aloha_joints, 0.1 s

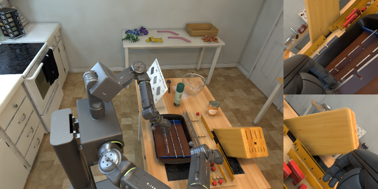R joints 114 62 -122 116 51 -50 70, 561 -254 1063, 17 1 -99, 99 3 17, 13, tips 12 27 104, 20 52 105, 5 52 105, -8 33 55, -18 33 50. L joints 103 29 -119 130 41 -69 103, 436 30 995, 6 -1 -100, -97 24 -6, 0, tips 12 -35 104, 20 -43 106, 5 -44 105, -8 -36 47, -18 -35 43. Torso joints 779. Base. Camera 41 -575 1894, 27 72 -64, 94 -33 3
[1.802, 0.499, -2.070, 2.267, 0.712, -1.202, 1.800, 0.00, 0.012, -0.035, 0.104, 0.020, -0.043, 0.106, 0.005, -0.044, 0.105, -0.008, -0.036, 0.047, -0.018, -0.035, 0.043, 1.991, 1.075, -2.135, 2.017, 0.882, -0.874, 1.227, 0.16, 0.012, 0.027, 0.104, 0.020, 0.052, 0.105, 0.005, 0.052, 0.105, -0.008, 0.033, 0.055, -0.018, 0.033, 0.050, 0.779, 0.000, 0.000, 0.000]

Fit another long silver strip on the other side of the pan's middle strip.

[1.797, 0.488, -2.072, 2.268, 0.700, -1.225, 1.818, 0.00, 0.019, -0.073, 0.077, 0.013, -0.022, 0.094, 0.003, -0.025, 0.093, -0.008, -0.035, 0.047, -0.018, -0.034, 0.043, 1.991, 1.075, -2.135, 2.017, 0.883, -0.873, 1.227, 0.16, 0.012, 0.026, 0.104, 0.020, 0.052, 0.105, 0.005, 0.052, 0.105, -0.008, 0.033, 0.055, -0.018, 0.033, 0.049, 0.779, 0.000, 0.000, 0.000]
